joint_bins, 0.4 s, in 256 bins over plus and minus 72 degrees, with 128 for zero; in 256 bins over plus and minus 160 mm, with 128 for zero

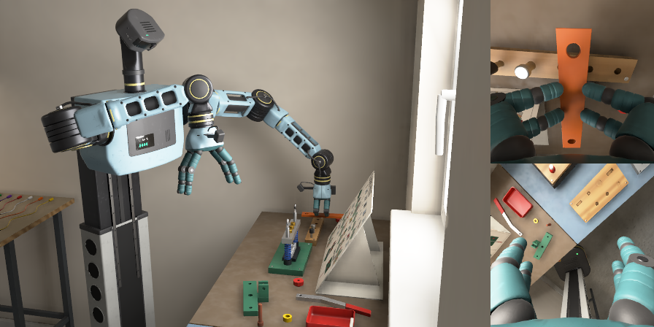R joints 105 45 -86 97 -87 100 -18, 508 -212 1192, 17 -5 -98, -34 -94 -1, 112, tips 19 -66 131, 19 66 131, -19 66 131, -19 -66 131. L joints 71 77 -112 70 -79 50 106, 378 556 839, 0 1 -100, -45 90 1, 19, tips 19 18 107, 19 -17 107, -19 -17 107, -19 18 107. Torso joints 791. Base. Camera 1343 -1157 1581, -59 77 -26, 80 61 -2

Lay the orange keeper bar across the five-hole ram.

128 132 128 131 128 127 127 255 128 128 128 128 128 128 128 128 128 128 128 128 130 131 128 135 122 129 134 8 128 128 128 128 128 128 128 128 128 128 128 128 128 128 130 128
